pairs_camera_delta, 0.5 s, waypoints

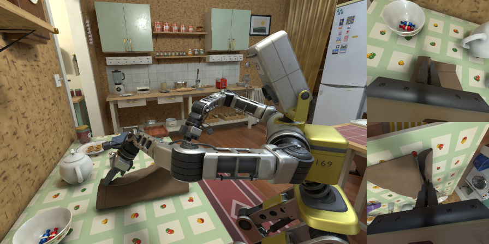R -8 133 750, -38 92 -8, 37 7 -92, 4. L -297 228 675, -60 80 5, -31 -28 91, 4. Base. Camera 1268, -4 -95 -31

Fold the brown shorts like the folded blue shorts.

R: position x=-3 y=+10 z=-34 rotation rx=-0.6 ry=-4.4 rz=-1.2 grip=+2 | L: position x=+6 y=+17 z=-55 rotation rx=-0.1 ry=-4.4 rz=-1.4 grip=-4 | base forward=+0 left=+0 turn_left=-3.6
